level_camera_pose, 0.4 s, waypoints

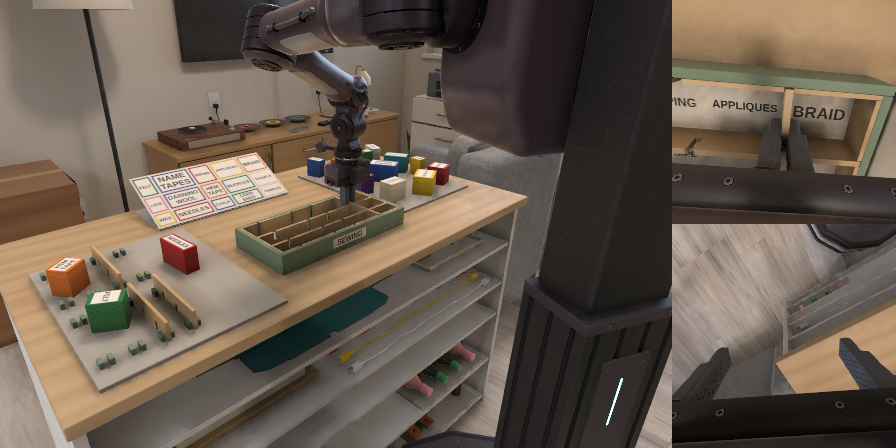R 553 299 1109, 0 100 0, -95 0 -31, 110. L 28 437 1064, 0 100 -1, 74 1 68, 5. Base. Camera 467, 0 41 91, 100 0 0
R638575527500600500405500469110 L507609516500600499574501568005 B500500500

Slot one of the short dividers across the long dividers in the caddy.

L507610516500600500574500568000
